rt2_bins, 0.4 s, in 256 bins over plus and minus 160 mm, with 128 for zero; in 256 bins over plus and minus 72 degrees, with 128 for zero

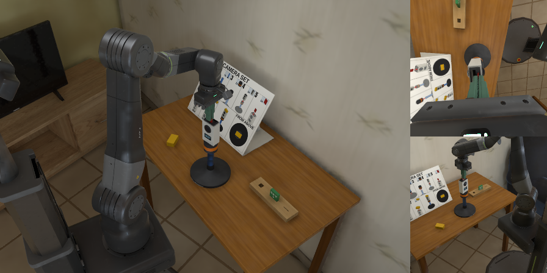R 469 197 308, 0 0 -100, -96 -29 0, 1. Base. Camera -45 -709 1165, 35 65 -68, 88 -48 0

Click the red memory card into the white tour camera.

0 129 128 121 128 128 128 255 128 128 128
